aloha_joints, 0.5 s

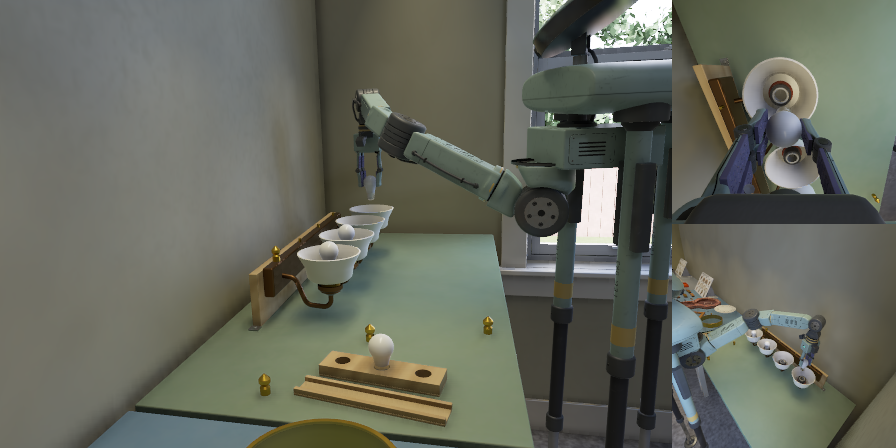R joints 21 117 89 62 66 104 -151, 568 -489 243, 0 1 -100, -91 42 1, 40. Torso joints 610. Base. Camera 678 1121 454, 0 -98 -21, -100 1 -5
[0.362, 2.044, 1.551, 1.084, 1.150, 1.808, -2.643, 0.34, 0.610, 0.000, 0.000, 0.000]

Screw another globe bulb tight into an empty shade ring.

[0.377, 1.992, 1.590, 1.117, 1.178, 1.732, -2.709, 0.31, 0.610, 0.000, 0.000, 0.000]
